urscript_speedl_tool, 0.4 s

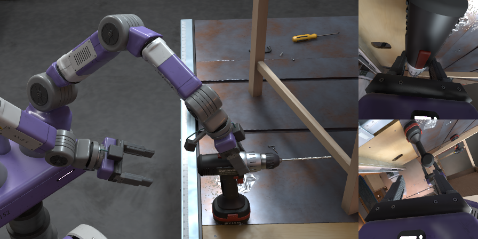R -114 1049 1058, 91 41 9, 3 -28 96, 72. L 128 1089 1113, 44 90 1, -4 0 100, 55. Camera 2155, -2 64 76, 100 3 0

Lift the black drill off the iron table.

speedl(in_tool([0.069, 0.030, 0.116, -0.09, -0.61, -0.37]), a=5) # right
rq_move(60) # right
speedl(in_tool([0.000, 0.000, 0.000, 0.00, 0.00, 0.00]), a=5) # left
rq_move(131) # left
